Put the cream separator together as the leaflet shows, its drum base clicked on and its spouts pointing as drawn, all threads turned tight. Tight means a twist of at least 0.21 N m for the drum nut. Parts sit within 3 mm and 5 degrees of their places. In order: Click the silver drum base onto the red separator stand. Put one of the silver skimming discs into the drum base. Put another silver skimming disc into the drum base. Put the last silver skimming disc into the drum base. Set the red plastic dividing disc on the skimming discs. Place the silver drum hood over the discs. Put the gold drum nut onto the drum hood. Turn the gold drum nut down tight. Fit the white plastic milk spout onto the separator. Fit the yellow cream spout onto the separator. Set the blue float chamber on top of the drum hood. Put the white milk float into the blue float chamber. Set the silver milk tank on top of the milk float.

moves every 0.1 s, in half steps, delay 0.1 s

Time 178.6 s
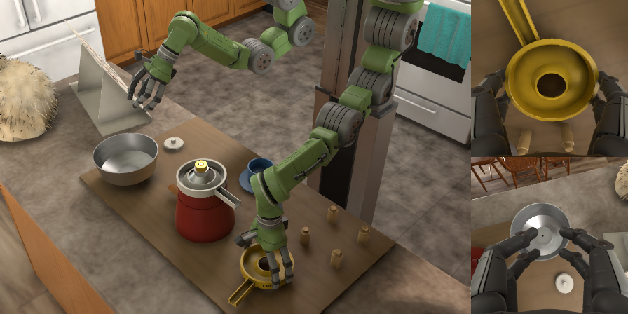C539 R428702570443577470453500588030t519477647i518522647m482523647r482477647e516696627 L517747458500600499454501589123t519573646i518434648m482434648r482571646e565688520

L501442503
L501440503
L502440501
L502440501
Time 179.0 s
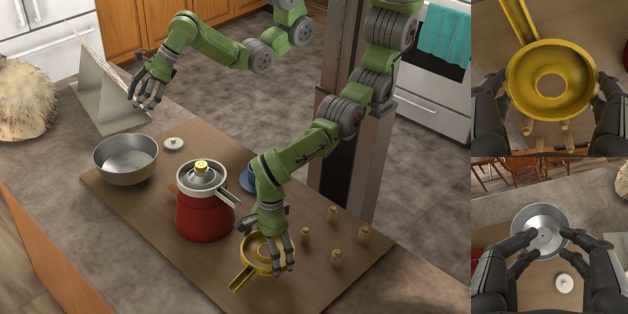C539 R428702570443577470453500588030t519477647i518522647m482523647r482477647e516696627 L517736459500600499454501589123t519573646i518434648m482434648r482571646e564683520

L502440501
Re495506497 L501440503500496500500t500495501r500478505e496450495
L497440510500472500500
L491442516500446500500
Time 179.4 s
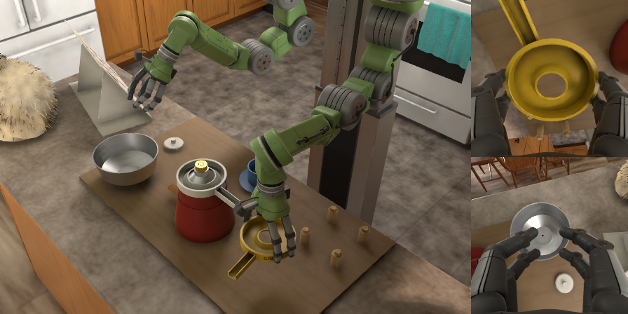C539 R428701570443577470453500588030t519477647i518522647m482523647r482477647e515696627 L517723459500600499450501587123t519573646i518434648m482434648r482571646e564675519

L484450523500436500500
L479452529500434500500
L474458534502434501500
L472462537502434501500
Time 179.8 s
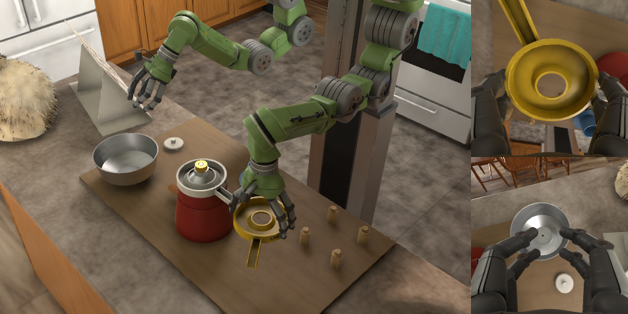C539 R428702570443577470453500588030t519477647i518522647m482523647r482477647e515697627 L512712465500600500412500548122t519573645i518434648m482434648r482572646e561670521

L470468541501434498500e479484513
Re500498500 L469470542501434498500e480480514
Re498502499 L466472543500434500500e482480515
L466474543500434500500e480486514
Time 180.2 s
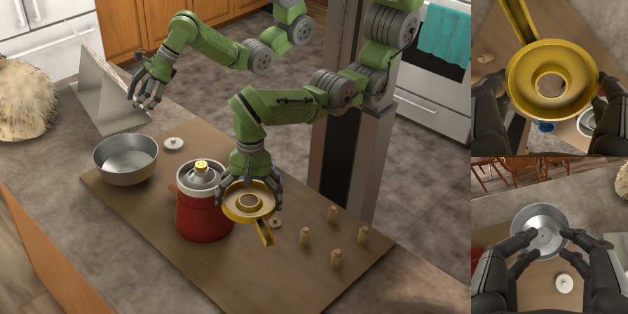C539 R428702570443577470453500588030t519477647i518522647m482523647r482477647e515696627 L505706472501600500400501505122t519573645i518434648m482434648r482572646e558667524

L468476544500434500500
L468480544502434501500
L465482545502434501500
L465482545500434500500
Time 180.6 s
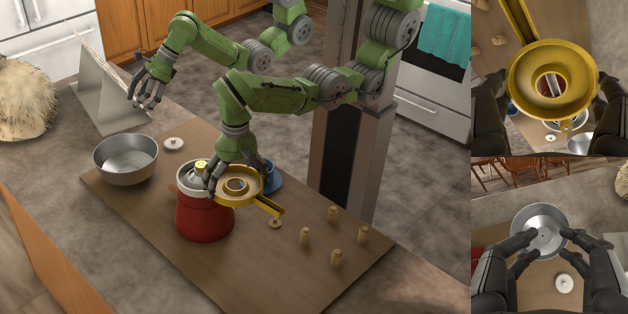C539 R428702570443577470453500588030t519477647i518522647m482523647r482477647e515697627 L496701483500600500413500450122t519573645i518434648m482434648r482572646e553665528

L467484546500436500500
L465484545500436500500m500515503
L465486545500434500500
L467490546500432500500
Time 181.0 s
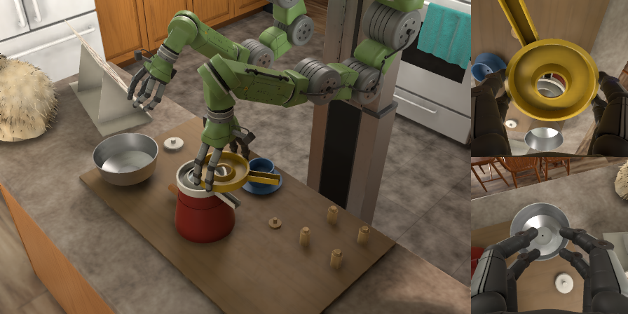C539 R428702570443577470453500588030t519477647i518522647m482523647r482477647e515697627 L488698492501600500448500415122t519573645i518434648m482434648r482571646e548663532

L466494547500434500500
L464498547502434501500
L465502545501434503500
L469508542500434500500
